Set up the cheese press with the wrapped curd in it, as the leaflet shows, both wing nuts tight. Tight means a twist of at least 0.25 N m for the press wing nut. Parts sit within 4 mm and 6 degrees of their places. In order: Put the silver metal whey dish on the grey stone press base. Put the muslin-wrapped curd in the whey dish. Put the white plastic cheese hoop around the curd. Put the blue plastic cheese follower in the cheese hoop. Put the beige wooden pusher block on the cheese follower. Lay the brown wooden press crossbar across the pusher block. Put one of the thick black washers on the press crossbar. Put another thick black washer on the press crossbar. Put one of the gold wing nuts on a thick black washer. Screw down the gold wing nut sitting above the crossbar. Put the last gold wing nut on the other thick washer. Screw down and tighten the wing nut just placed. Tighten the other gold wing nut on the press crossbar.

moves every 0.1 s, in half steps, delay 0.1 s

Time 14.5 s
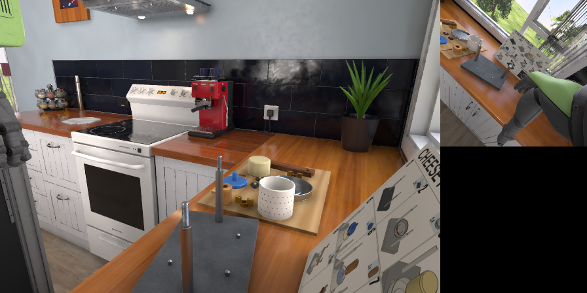C517 R417529340500600500597500474096t515488623i521606624m504606625r487607622e375418312

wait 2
Ri501500500r500489501
Ri502500500m501500500r500458494
Rm502500500r502437467
Rm502500500r503451448
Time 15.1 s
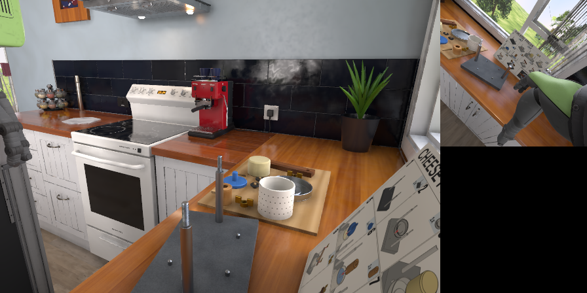C517 R417529340500600500597500474096t515488623i523605624m505606625r488560612e375418312

Ri501500500r502480459
Rr501497481
Rr500499493
Rr500500495
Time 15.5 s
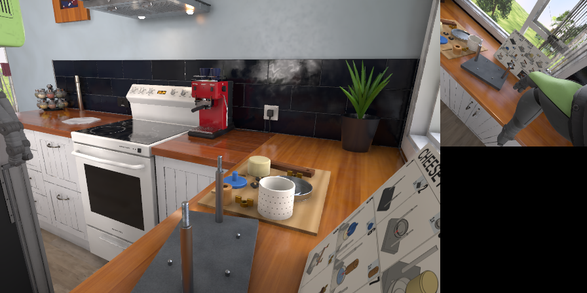C517 R417529340500600500597500474096t515488623i524605624m506606625r490539570e375418312

B500500505
Rr500501498 B500500517
B500500534
R504500502 B500500549
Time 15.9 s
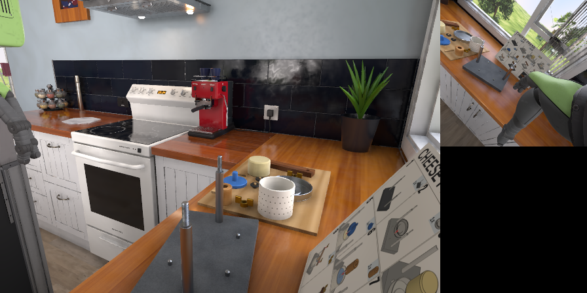C517 R421529344500600500598500479096t515488623i524605624m506606625r490540566e381418314

R504500504 B500500560
R504500504 B500500566
B500500568
B500500566
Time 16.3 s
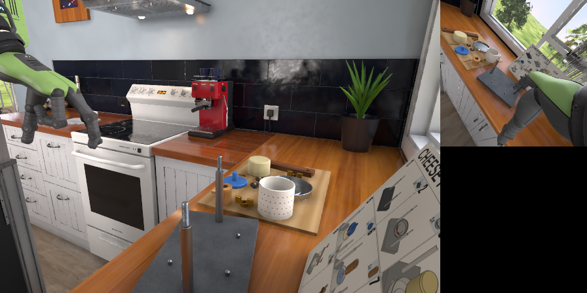C517 R437529362500600500600500498096t515488623i524605624m506606625r490540566e403418326

B500500559
B500500548
B500500534
B500500517
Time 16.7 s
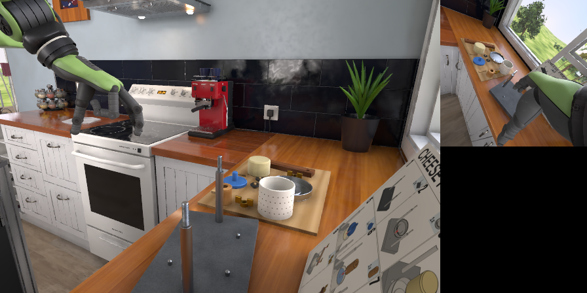C517 R446529378500600500599500513096t515488623i524605624m506606625r490540566e418418337

R497500497 B504500506
B513500507
R501500498 B525500515
B537501523
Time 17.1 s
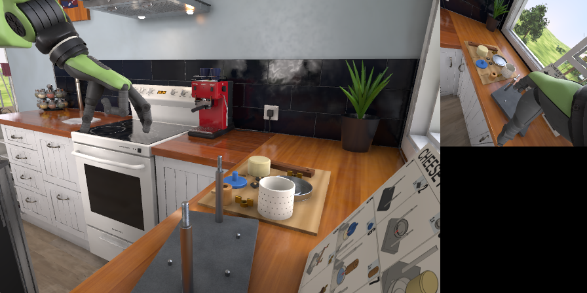C517 R451528381501600500599499516096t515488623i524605624m506606625r490540566e426418339

B547501530
R512504507 B555502534
B561502537
B563502538
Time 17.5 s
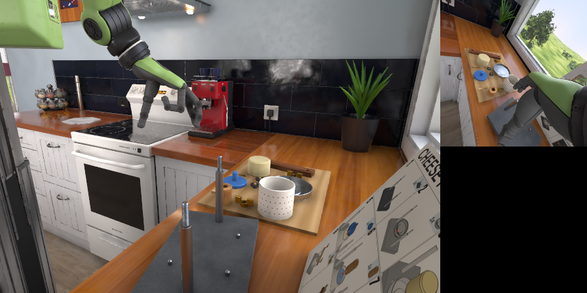C517 R480529398500600500597500526096t515488623i524605624m506606625r490540566e458418354

B564502539
B561502538
B555502534
B547502529
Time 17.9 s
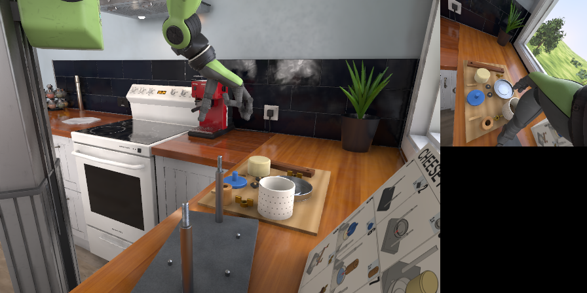C517 R509529420500600500593500537096t515488623i524605624m506606625r490540566e492418373

B538501523
B527501515
R492496494 B514501508
hold
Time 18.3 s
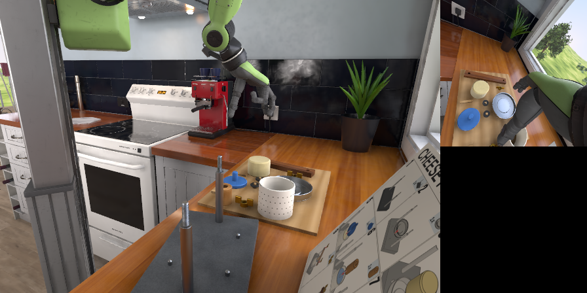C517 R522529432499600500591501542096t515488623i524605624m506606625r490540566e507418383

hold
hold
hold
hold
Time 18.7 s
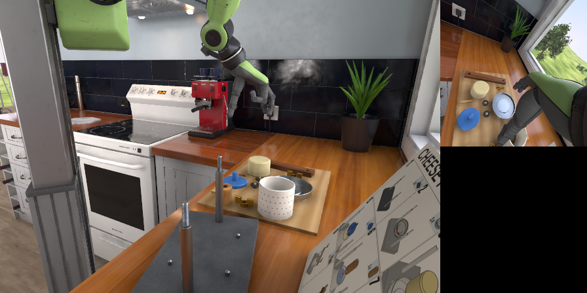C517 R520529430500600500591500541096t515488623i524605624m506606625r490540566e506418382

hold
hold
hold
E498500
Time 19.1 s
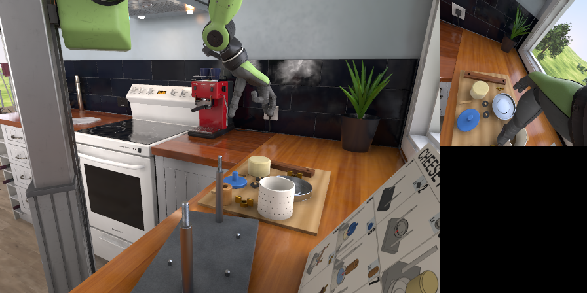C517 R521529431500600500591500542096t515488623i524605624m506606625r490540566e506418383

E481497
E452493
E419489
E395486
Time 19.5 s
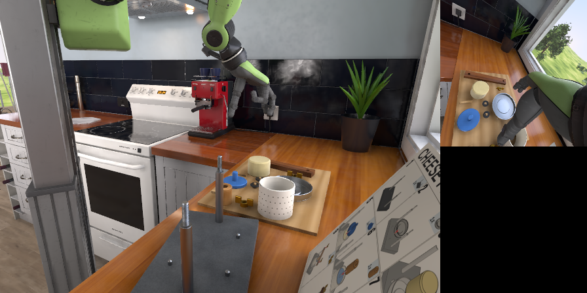C517 R521529431500600500591500542096t515488623i524605624m506606625r490540566e506418383

E390485
E405487
E436491
hold
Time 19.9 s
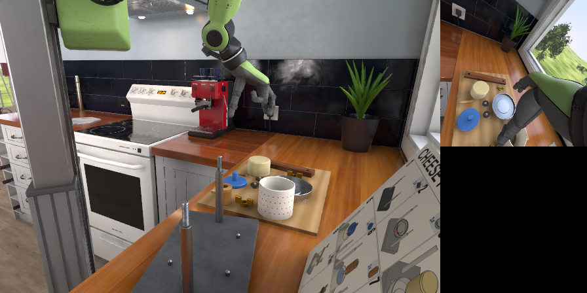C517 R521529431500600500591500542096t515488623i524605624m506606625r490540566e506418383

hold
hold
hold
hold
hold
